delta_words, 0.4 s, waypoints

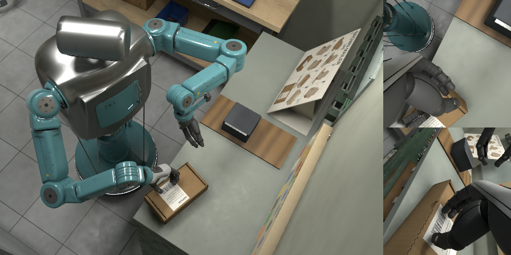R 8 1285 439, 29 92 -26, 75 -5 66, 40, tips 14 19 124, 21 73 125, 4 75 125. L 120 1189 568, 54 57 -62, 35 -82 -45, 15, tips 15 -32 124, 21 -62 126, 4 -62 126. Base. Camera 2209, 7 88 47, 100 -8 0

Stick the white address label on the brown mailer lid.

R left 3 up 8 near 3 tipleft 1 open 13t506492500i502513500m500509500 L right 1 near 1 tipaway 0 open 11t500509501i500492500m500492500 B500500500
